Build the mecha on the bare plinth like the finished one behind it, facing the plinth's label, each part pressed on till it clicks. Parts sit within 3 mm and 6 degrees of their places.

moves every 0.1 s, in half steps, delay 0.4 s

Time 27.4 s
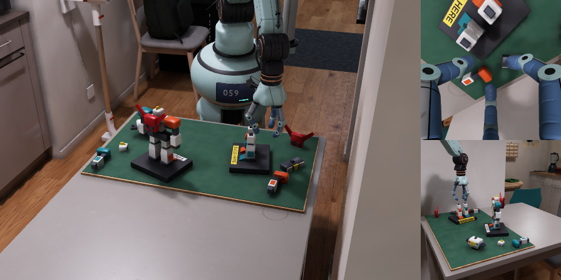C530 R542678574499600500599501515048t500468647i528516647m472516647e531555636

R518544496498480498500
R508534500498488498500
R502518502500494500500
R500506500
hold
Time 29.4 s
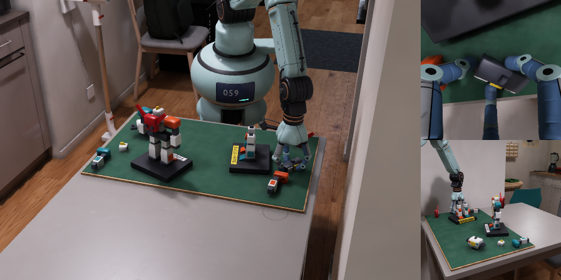C530 R557706571500600500582500557041t500471647i525514647m476514647e541575623

Rt500507496i487492494m513492494
Ri488494495m512493495
Rm512494495
hold
hold
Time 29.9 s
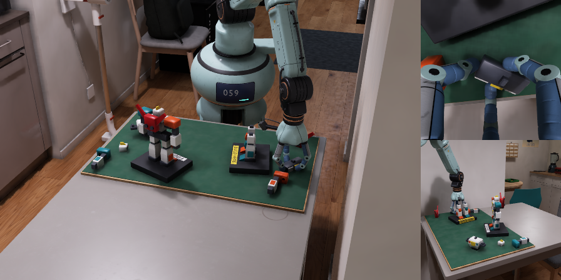C530 R557706571500600500582500557036t500475646i523513646m477513646e541575623

R498474500500508500500
R495448503500522500500
R489438506500544500500
R482442510502562502500
R478448511502570502500
R476454513502572502500i488496496m512496496
R474460514502574502500
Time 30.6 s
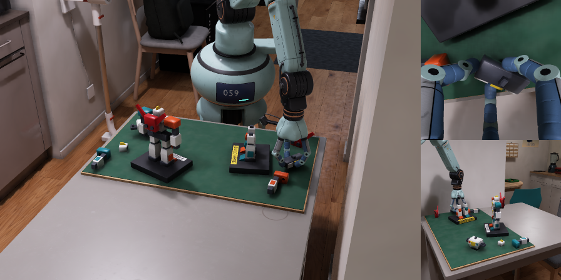C530 R557700571500600500586500550035t500475646i523512646m477512646e540571625

R472462514501574504500
R472466514501574504500
R471466516501574504500
R471470516501572504500t500506498m513495495
R470468514501574504500
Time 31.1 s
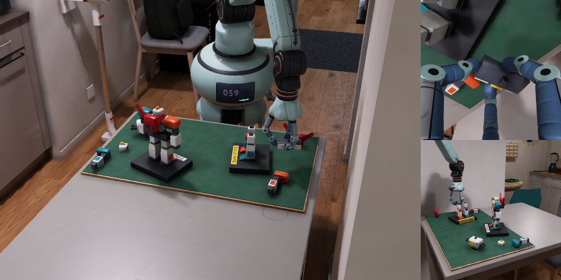C530 R551687574499600501599501489035t500475646i523513646m477513646e536561631

R469470517501574504500
R467470517501574504500
R465470520499574504500
R461474520499572504500
R460482523499568504500
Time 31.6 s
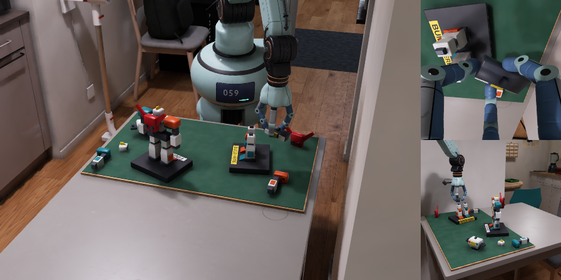C530 R543678579497600503569504428035t500476645i523513646m478513646e532553637

R463494520499560504500i487496495
R472512514501548504500
R485524507500532502500
R495520503500518502500
R498508500
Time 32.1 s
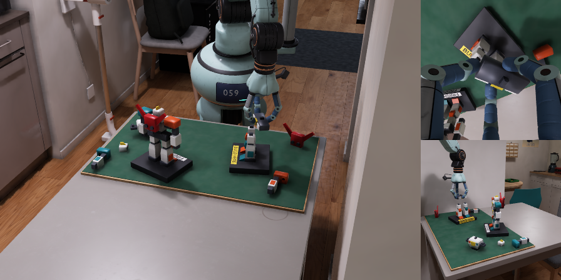C530 R533671584496600504509504401035t500476645i523513646m478513646e527547643

hold
R500500500
R500500500498500500500
R500502502496498499500t500505499m513496495
R499502504496496499500
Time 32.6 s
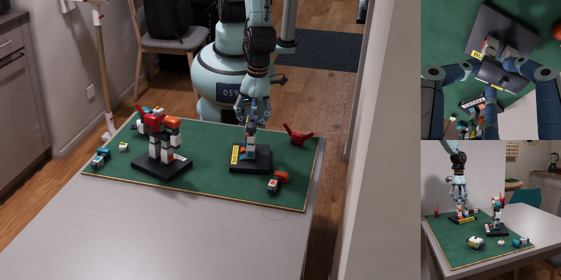C530 R529674586495600505482504402035t500476645i523513646m478513646e526548642

R499506504496496499500
R500510502
R500510500498498500500
R500510500
R500512500
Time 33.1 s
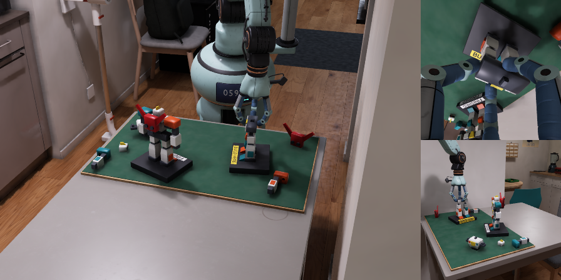C530 R529674587495600503483502401035t500476646i523513646m478513646e526547643

R500510500
R500506500
hold
hold
hold
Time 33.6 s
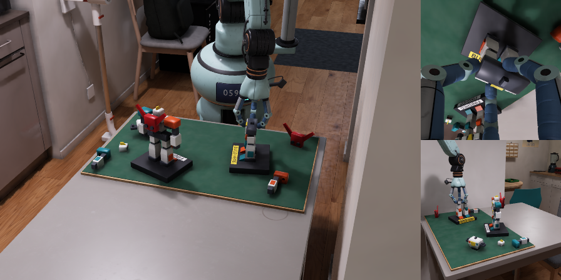C530 R529677587495600501485501401035t500476646i523513646m478513646e526548642

Rt500502499i493498498m507498498
Rt500499500i499500500m501500500
Rt500498500i502501500m498501500
Rt500496500i504502500m497502500
Rt500493500i505503499m495503499
Ri504502500m495503500
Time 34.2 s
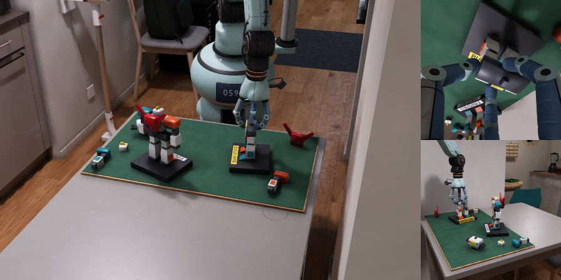C530 R529678587495600501485501401035t500476646i523513646m477514646e526548642

Rm497501500
Rm499500500
R500494500
R500482500
R500474500t500504500i496498500m504498500
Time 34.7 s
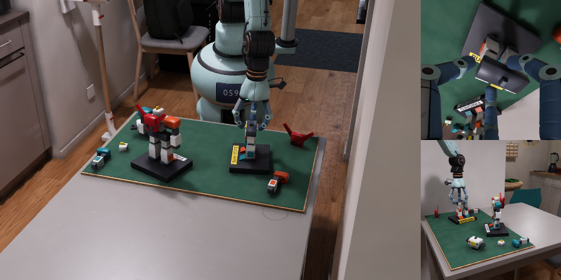C530 R529678587495600501485501401049t500468646i528516646m471517646e526548642

R500472500
R500476498500500498500i496498500m504498500
R499482496t500504500i496498500m504498500
R497490495i496498500m504498500
R498496492500500498500t500504500i496498500m504498500
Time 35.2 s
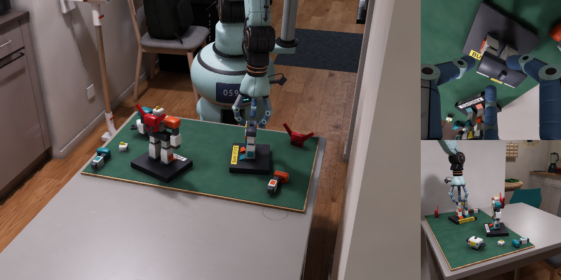C530 R529674587495600501485501401046t500469646i527515647m473516646e526547644

R498500492t500504500i496497500m504498500
R499502494500500498500t500504500i496497500m504498500
R499502494500500498500t500504500i496497500m504498500
R499500494500500498500t500504500i496498500m504497500
R499500494500500498500t500504500i496498500m504497500
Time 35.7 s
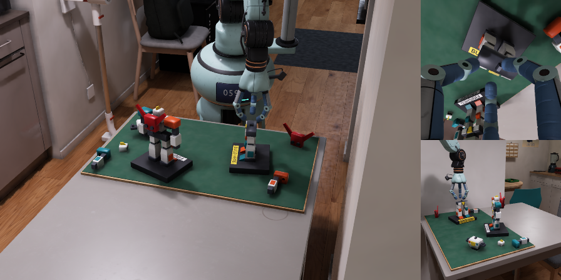C530 R529671585497600501485500401033t500475646i521512647m478513646e525545646

R498502492500500498500t500504500i495498500m504497500
R498502492500500498500t500504501i495498500m504498500
R499502494t500504501i495497500m504498500
Rt500504500i495497500m504498500
Rt500506500i495497500m504497500
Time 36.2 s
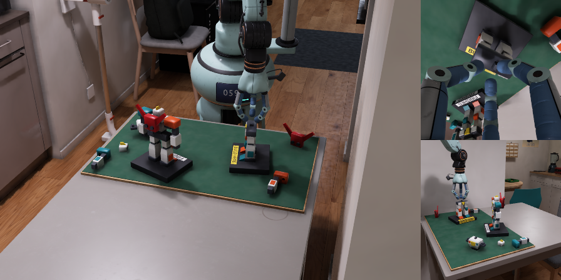C530 R528671584499600501485500401020t500481646i515509647m484509647e524546645

R500502500t500506500i495497500m504497500
Rt500505500i495497500m505497500
R500508500t500506500m505498500
R500514500m505498500
R500520500t500504498i495497497m504498498
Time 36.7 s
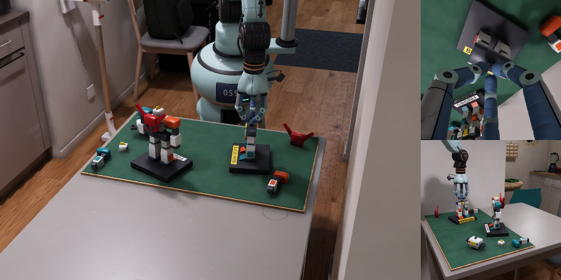C530 R528671583499600500485500401006t500488647i508505647m489506647e524547644

R498528500t500506497i493496496m507496496
R498534502
R497540505502500500500
R497542505t500506497i494498499
Rt500509495i490496497m512496494
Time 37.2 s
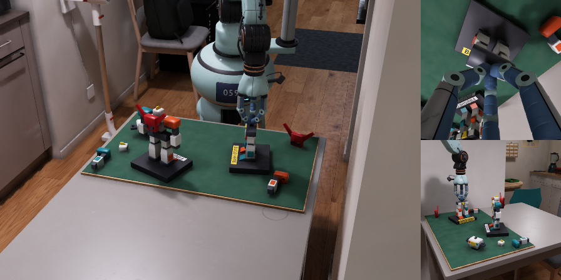C530 R528673582500600500485500401000t500492648i505503647m492504648e524547643

Rt500510495i489495497m513495494
Rm512496494
Rm513495494
R497526507t500509496i490496498m511496495
R497502507t500502497i498500500m505500497
R490482508504502501500t500492499i509506502m495505499
R476466513502504500500t500477499i522513500m481512499
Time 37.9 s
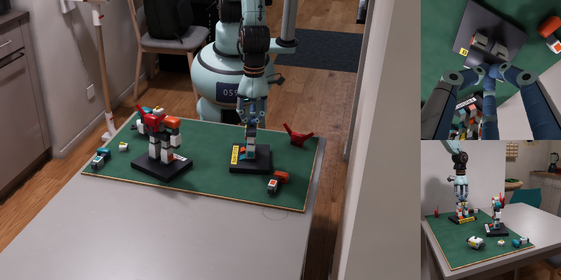C530 R529674582500600498485498401000t500492647i505501644m491502647e524548642

R458466521500506500500t500467500i531518501m471518500
R433488533500510500500t500471500i528516500m473516500
R420506537500514500500
R413514541500518500500i508505500
R415518543500520502500m497502500
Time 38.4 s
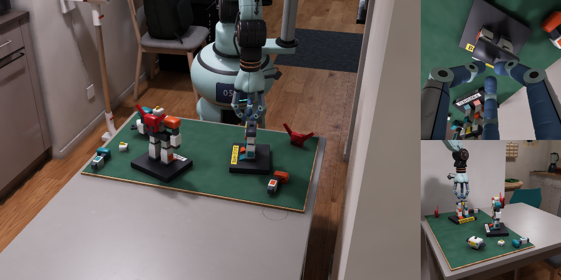C530 R525669584500600500483500401025t500477647i517509646m483510646e523546645

R415520541500520502500
R415518541500520502500
R413520541502522502500
R413520543500524500500
R415520541500522500500
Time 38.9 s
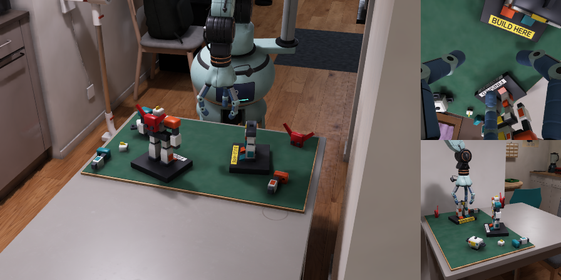C530 R503671595500600500468500405075t500454647i539523647m461523646e515542650

R415518541500522502500
R417518540500522502500
R415520541500522502500
R415520541500520502500
R415520541500520502500
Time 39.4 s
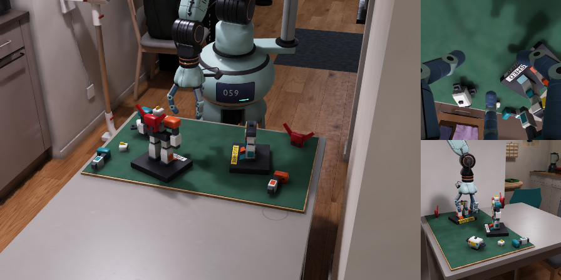C530 R480676606501600500450500414075t500454647i540523647m461523646e504543651

R417520540502518502500
R424518537500516500500
R435518532500512500500
R449522527500510502500
R463524518500506502500
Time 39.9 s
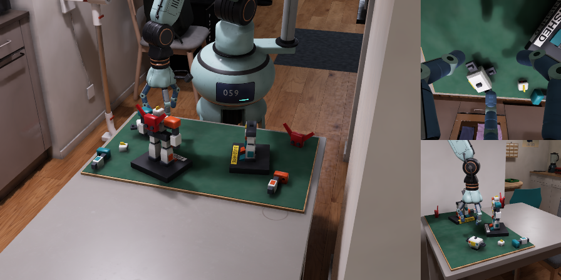C530 R457681618500600500433500425075t500454647i540523647m461523646e492546652

R479518508500504502500
R491508504
hold
hold
hold
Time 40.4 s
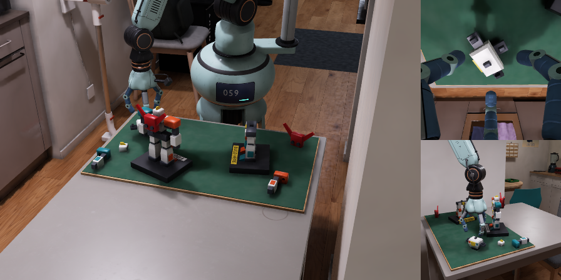C530 R442687625501600500427500432075t500454647i540523647m461523646e481551653

R502512502502498500500
R503524503
R501532504
R501536504500498500500
R503532503
R500526500
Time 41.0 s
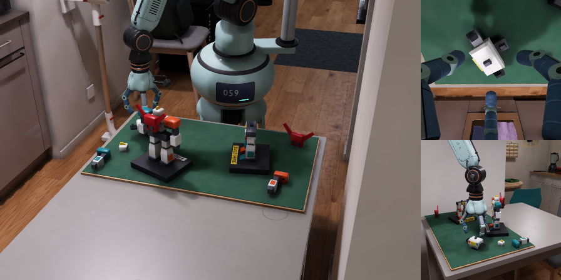C530 R442688625500600500426500432075t500454647i540523647m461523646e480552652

R500518500
R500512500t500505500i496497500m504497500
hold
Rt500505500i495497500m504497500
Rt500505500i495498500m504498500
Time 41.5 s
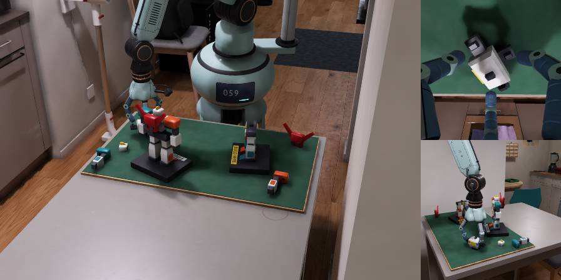C530 R442697626500600501428501431075t500454647i540523647m461523646e476557648

Rt500505500i495498500m504498500
Rt500499500i495497500m501500500
Rt500499500i495497500m499500500
Ri495497500
Ri495497500
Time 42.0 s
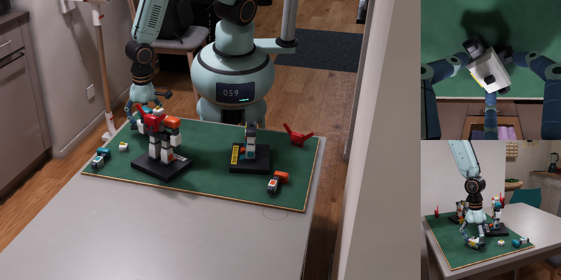C530 R442698626500600501428501431065t500460647i535520647m464520647e475558648

Ri495497500
Ri495497500
Ri495497500
Ri495497500
Ri495497500
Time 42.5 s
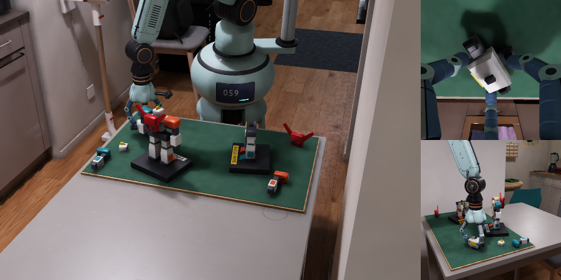C530 R442698626500600501428501431060t500460647i527516647m464521647e475558648

Ri495497500
Rt500503499i497498498m503498499
Rt500506499i494497497m507496499
Rt500509498i491495495m512493497
Rt500509498i491495495
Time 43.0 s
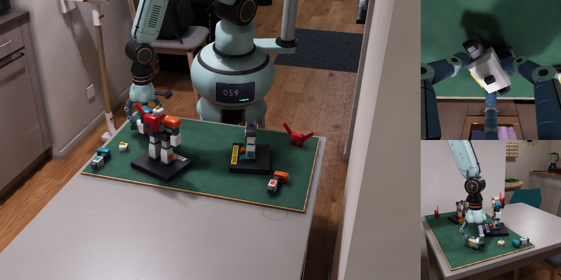C530 R442698626500600501428501431055t500460647i521512647m464521647e475558648

hold
Ri492495496
hold
hold
R513474493500496500500
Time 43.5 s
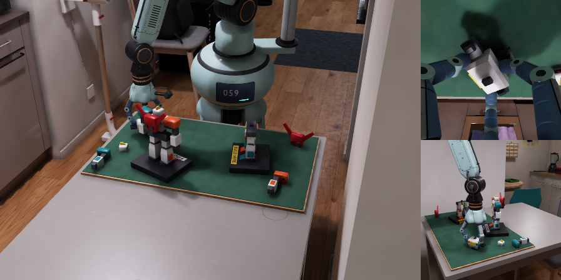C530 R442698626500600501428501431049t500462646i517510645m466520646e475558648

R532448485500490500500
R563442470500480500500
R591450456502470500500
R606454449502462502500
R608458448500458500500
R610460448500454500500i493496497m510493497
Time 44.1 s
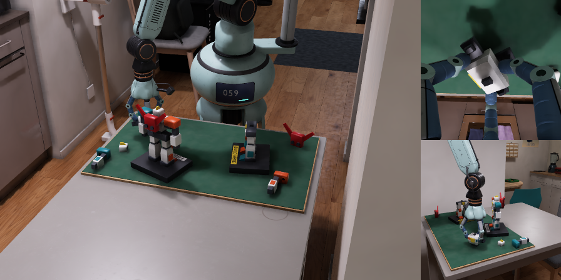C530 R444695625500600501429501429049t500462646i517510645m466520646e480554649

R607462447502452500500
R609462446502452500500
R607462447500452498500
R608460448500450498500
R608462448502450500500
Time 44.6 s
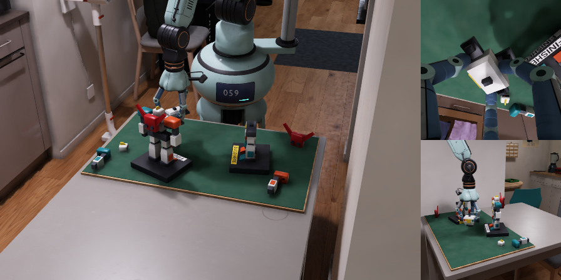C530 R472680611498600501459500409049t500462646i517510645m466520646e499545650

R609462446502454500500
R607462447502456498500
R600466450502462498500
R589472457502470500500
R572486464500478500500
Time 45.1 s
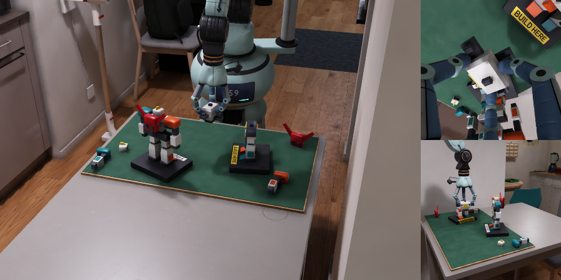C530 R501670597496600502505502400049t500462646i517510645m466520646e514541651

R552500475500486498500
R526504486500492498500
hold
R500500500
hold
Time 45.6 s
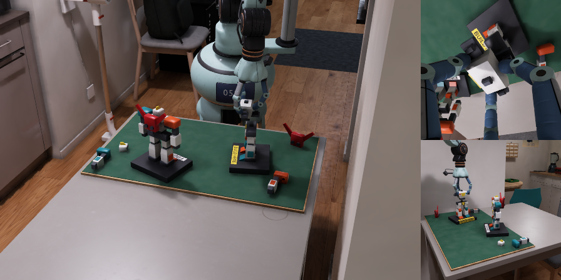C530 R527662584495600502536504407049t500462646i517510645m466520646e524543649

Rt500509498i493497498
R498502498500502498500
R494504499
R494506499498500498500
R496510501
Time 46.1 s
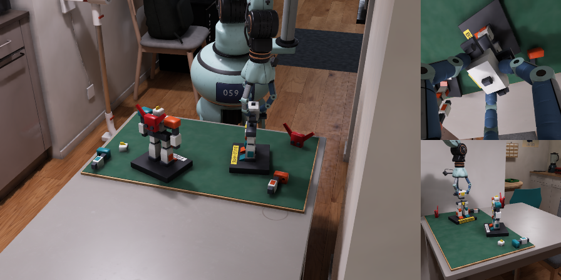C530 R530663582496600502539503408049t500462646i517510645m466520646e525544648

R500510500
R500510500
R500510500
R500510500
R500506500
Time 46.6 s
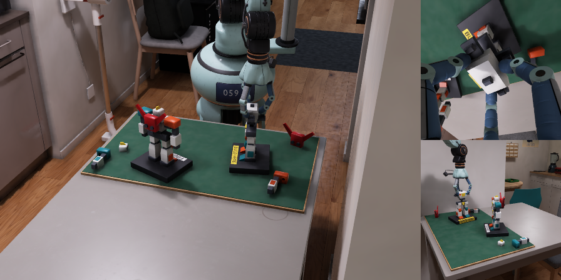C530 R529664582497600501539502408049t500462646i518510646m466520646e525544647

hold
hold
Rt500506498i494497497m507494498
Rt500502499i498499499m502498499
Rt500499500i501501500m499501500
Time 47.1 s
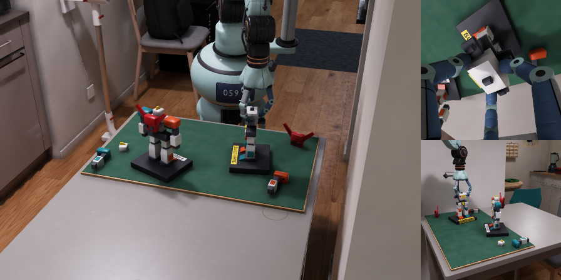C530 R530666582497600501539502408049t500462646i518510646m466520646e525545646

Rt500497500i503502500m497502500
Rt500495500i505503500m496502500
Rt500488500i521512500m490505500
Rt500493500m493503500
Rt500498500m498500500
R500498500m502498500
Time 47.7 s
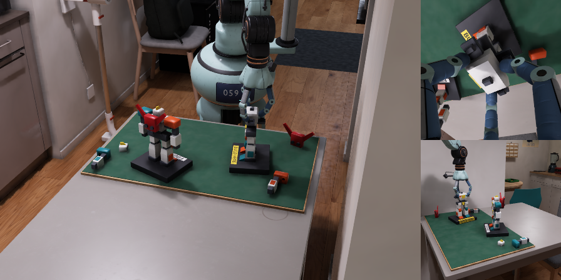C530 R529667582497600501539502408053t500460646i519511646m465522646e525545646

R500486500i502501500
R500472500t500505500i496497500m504497500
R500464500i496497500m504497500
R500466500t500505500i496498500m504498500
R500474500t500505500i496498500m504498500
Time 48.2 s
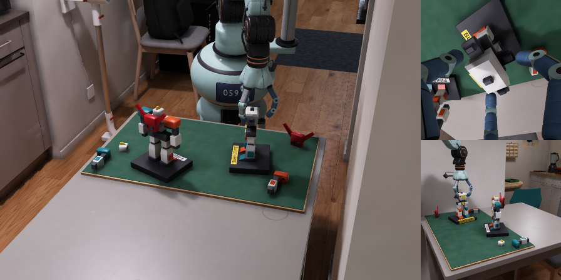C530 R529666582497600501539502408078t500453646i539523646m458524646e525545646

R498486500i496498500m504498500
R498494500t500504500i496498500m504498500
R498498500500500498500t500504500i496498500m504498500
Rt500504500i496498500m504498500
R498500500t500504500i496498500m504498500
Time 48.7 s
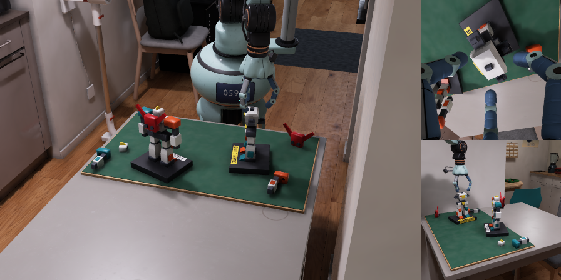C530 R529658582497600500539502408066t500459646i535520646m463521646e525542650

Rt500504500i496498500m504498500
R498500500t500504500i496498500m504498500
Rt500504500i496498500m504498500
R498500500500500498500t500504500i496498500m504498500
Rt500504500i496498500m504498500
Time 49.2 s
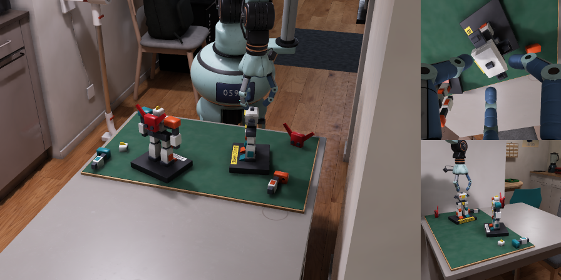C530 R529658582498600500539501408054t500465646i529517646m469518646e524542651

R498500500t500504500i496497500m503498500
Rt500504500i496497500m503498500
R498500500t500504500i496497500m503498500
R498502500t500504500i496498500m503498500
R498502500t500504500i496498500m503498500
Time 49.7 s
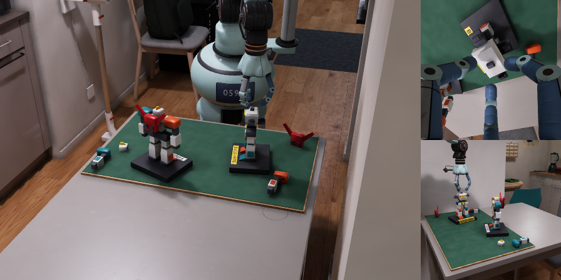C530 R529658582499600500539501408041t500471646i524514646m475515646e524541651

R498500500500500498500t500504500i496498500m503498500
R498500500t500504500i496498500m503498500
Rt500504500i496498500m501499500
R500502500t500504500i496498500m499501500
Rt500504500i496497500
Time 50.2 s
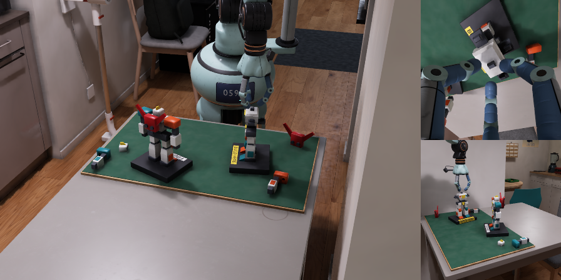C530 R528658582499600500539501408029t500478646i518511646m479512646e524541651

R500502500t500504500i496497500
Rt500504500i496497500
R500502500t500504500i496498500
Rt500504500i495498500
R500504500t500504501i495498500
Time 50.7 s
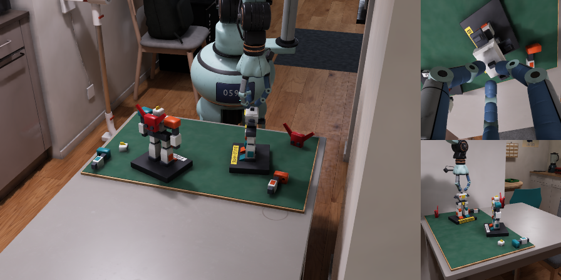C530 R528658583500600500539500408020t500484646i513508647m480512646e523541651

R500510500t500504501i495497500
R500516500t500505500
R500522500t500505497i494496496m505497498
R498528500t500510494i488493492m512493495
R496534501t500504498i496497498m504497499
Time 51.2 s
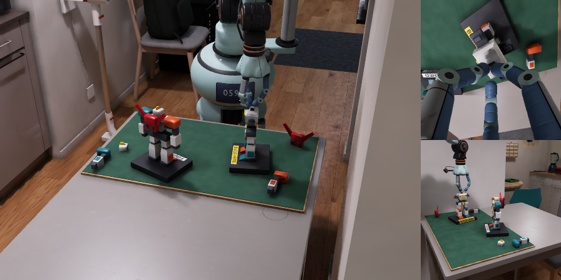C530 R528659583500600500539500408011t500490646i507504647m480512646e523542651

R496536499
R496534501t500506497i497496500m501499500
hold
hold
Ri504497504
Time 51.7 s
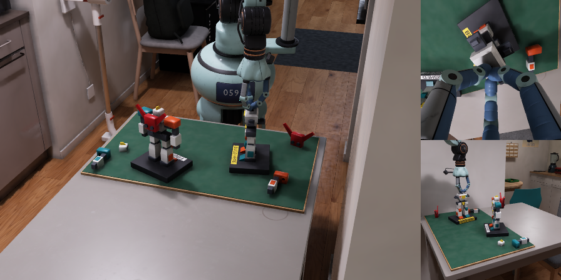C530 R528661582500600499539499408001t500492646i500503642m487508644e524543649

hold
R495528497
R495532497
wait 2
R497504495t500503499i506500504
R498474492500502500500t500497501i514504506m502498500
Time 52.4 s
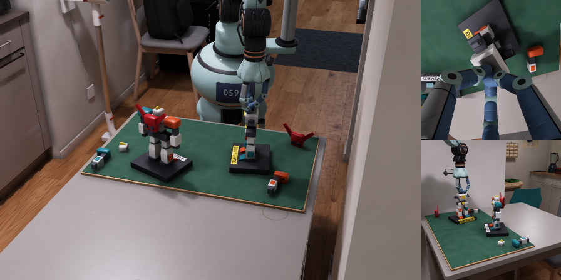C530 R528662583500600500539500408006t500493645i492501639m484509645e524543648

R506448480498514500500t500484501i526512507m495502501
R518442468494530499500t500482501i529513507m494503501
R531464444489550498500i522509504m494503501
R541488424487566499500
R541512422487572497500
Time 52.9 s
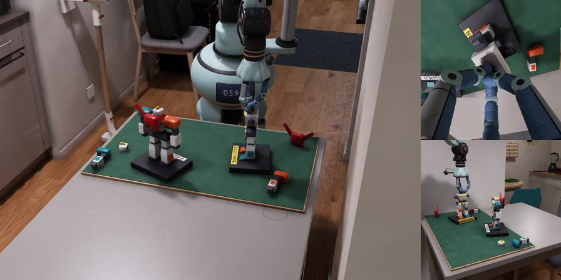C530 R528660582500600500539500408006t500492646i493501640m484510645e524542650

R537528433484574493500
R528544449484574491500
R520558461483576489500
R516570470483574489500
R511574475483574487500
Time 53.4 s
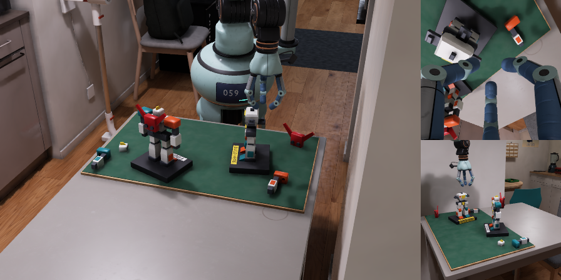C530 R536653566499600491491491401034t500475647i522513647m478513646e527545646

R505578476482574483500
R503580475482572481500
R502580473482566483500
R501578475484558483500
R499570478486546484500
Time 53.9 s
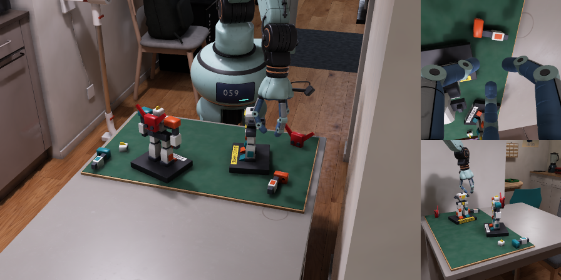C530 R541667556497598480434483427035t500475647i522513647m478513647e531554637

R498552482492530490500
R498530490495516495500
hold
hold
hold
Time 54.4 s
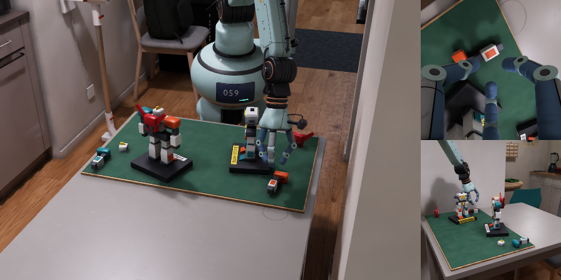C530 R542689548496594466402490484035t500475647i522513647m478513647e533566627

R502510498502498500500
R502522498502496500500
R501530496
R500530492500498500500
R500528492
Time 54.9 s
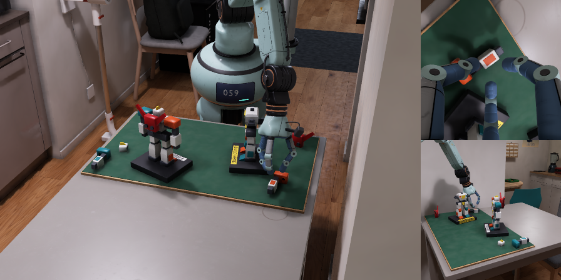C530 R542693547496593465401492491035t500475647i522513647m478513647e533568625

R499524494
R499516494
R499508496t500506500i496497500m504497500
R500504498
Rt500506500i496498500m504497500
